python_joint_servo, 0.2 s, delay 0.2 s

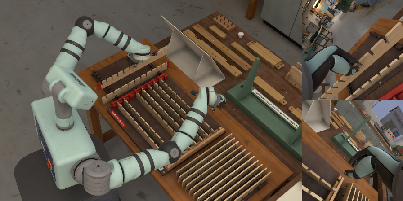R joints 82 18 -32 48 62 -87 48, 709 -70 151, 0 0 -100, 98 18 0, 20, tips 12 23 104, 18 55 105, 3 55 105. L joints 119 65 -127 97 -120 104 -68, 497 376 124, 0 0 -100, 17 -98 0, 2, tips 13 -32 104, 18 -46 105, 4 -47 105. Torso joints 249. Base. Camera -51 -904 1585, 28 55 -78, 89 -46 0
right.servo_j([1.436, 0.322, -0.551, 0.835, 1.087, -1.518, 0.834])
right.gripper.move(0.020)
right.move_thumb(0.012, 0.023, 0.104)
right.move_index(0.018, 0.055, 0.105)
right.move_middle(0.003, 0.055, 0.105)
left.servo_j([2.069, 1.141, -2.223, 1.692, -2.090, 1.817, -1.183])
left.gripper.move(0.002)
left.move_thumb(0.013, -0.032, 0.104)
left.move_index(0.018, -0.046, 0.105)
left.move_middle(0.004, -0.047, 0.105)
torso.move(0.249)
base.move(0.000, 0.000, 0.000)

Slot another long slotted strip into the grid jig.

right.servo_j([1.438, 0.321, -0.551, 0.834, 1.088, -1.520, 0.835])
right.move_thumb(0.012, 0.022, 0.104)
left.servo_j([2.073, 1.119, -2.214, 1.690, -2.095, 1.802, -1.208])
left.gripper.move(0.000)
left.move_thumb(0.014, -0.042, 0.101)
left.move_index(0.017, -0.040, 0.103)
left.move_middle(0.004, -0.043, 0.103)
